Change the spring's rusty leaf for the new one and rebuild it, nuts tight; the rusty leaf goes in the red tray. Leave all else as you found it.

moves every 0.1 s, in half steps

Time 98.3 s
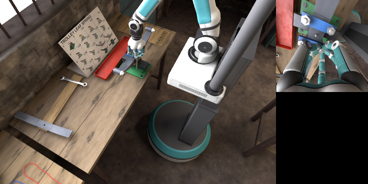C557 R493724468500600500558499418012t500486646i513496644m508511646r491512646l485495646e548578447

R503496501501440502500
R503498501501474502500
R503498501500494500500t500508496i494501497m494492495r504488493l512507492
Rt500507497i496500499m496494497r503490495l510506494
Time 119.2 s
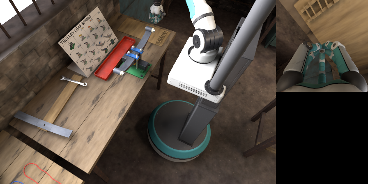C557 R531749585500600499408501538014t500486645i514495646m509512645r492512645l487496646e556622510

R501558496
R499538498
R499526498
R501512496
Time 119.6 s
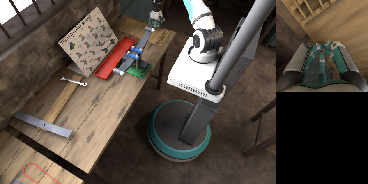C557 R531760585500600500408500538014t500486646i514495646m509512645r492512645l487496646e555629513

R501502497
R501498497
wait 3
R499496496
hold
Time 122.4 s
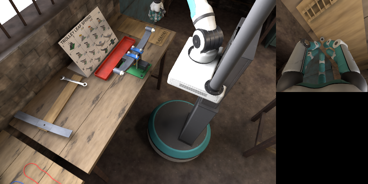C557 R531738584500600500409500541026t500480646i519494646m512517645r488517646l482494646e557614507

R498390494500502500500t500498501i502499501m500501501r500501501l497499501
R496394482500512500500
R492400465500528500500
R485414444500546500500
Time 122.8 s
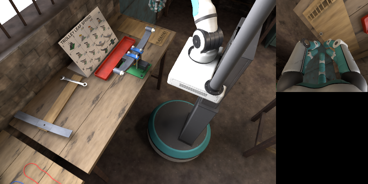C557 R530715581500600501414499550028t500478647i520493646m513518646r487518646l480493646e560601497

R477436421498564501500
R474462405498576501500
R471482398499584498500
R470492394497586499500
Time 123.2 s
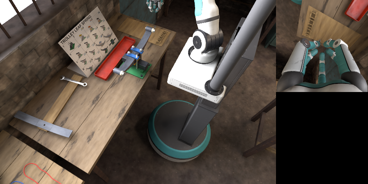C557 R524705562500600501453499588028t500478647i520493646m513518646r487518646l479493646e560588483

R472496393498586501500
R473498395500586500500
R473498397500586500500
R472500400498584501500
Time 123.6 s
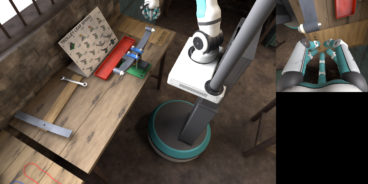C557 R517705538501600501517499599028t500478647i520493646m513518646r487518646l479493646e560581469

R473500402499582503500
R475498403499582503500
R475498403498582501500
R474498405498580501500
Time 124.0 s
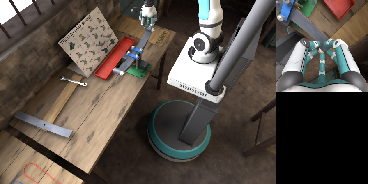C557 R511705517500600500571500570028t500478647i520493646m513518646r487518646l479493646e561576458

R474498405500580500500
R476500405500580500500
R477502407498578501500
R476506411499576503500
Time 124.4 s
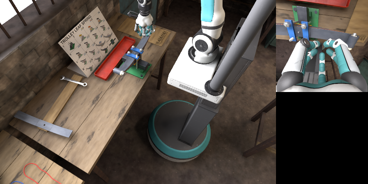C557 R504706496501600501598499517028t500478647i520493646m513518646r487518646l479493646e563574449

R479524420498570501500
R483546432498560501500
R489560455498540501500
R496560482
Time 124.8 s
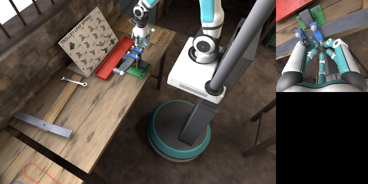C557 R500715481501600500597499474028t500478647i520493646m513518646r487518646l479493646e557575448

R502550499
R503538501501500502500
R504522501
hold
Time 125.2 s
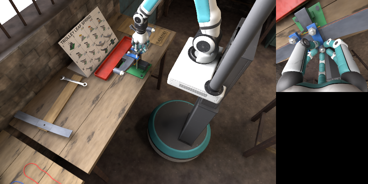C557 R500724481500600500596500473028t500478647i520493646m513518646r487518646l479493646e551578452

hold
hold
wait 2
R503500501
R503500503
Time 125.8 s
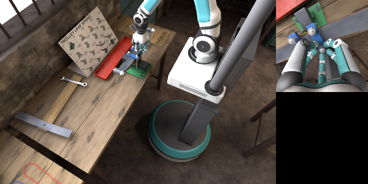C557 R500724481500600500596500473028t500478647i520493646m513518646r487518646l479493646e551578452

hold
hold
Rt500501499
Rt500505499i497501500m498497500r502497500l503501500
R502498499500498500500t500505500i496502500m498496500r502496500l504502500
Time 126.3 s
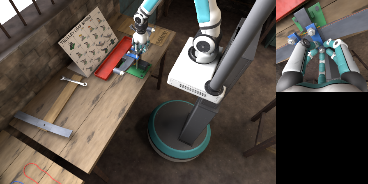C557 R500724481500600500596500473025t500480646i519494647m512517647r488517647l480493647e551578452

R504498499500496500500t500504500i495502500m497496500r503496500l504502500
R504500501500496500500t500504500i495502500m497496500r503496500l505502500
Rt500502499i497501499m498498499r502497499l503501499
R503498501500498500500t500505498i493502496m496494496r504494496l507502496
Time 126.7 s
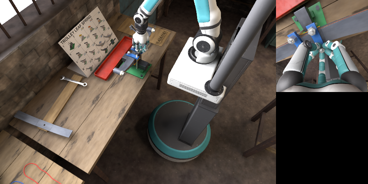C557 R500724481500600500597500475016t500484646i514495646m509513646r490514647l483495647e551578452

R503498501500496500500t500507496i491503494m494492494r506491494l510503494
R503498501500488500500m495493495
R503496501498454501500i493502496m496494496r505493495
R503496501498418501500t500505497l509504495
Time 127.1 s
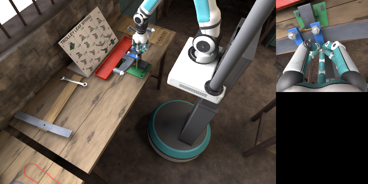C557 R500724481500600500600500501013t500485646i513497645m507512645r491512646l485493646e551578452

R504496499501400502500i493500497l509505495
R504496499501396502500i494499497m498494497l509507495
R504498499500396500500t500507496i492499496m498493496r507493495l510508494
R504498501500396500500t500508496i490499495m497492495r507492494l511509493
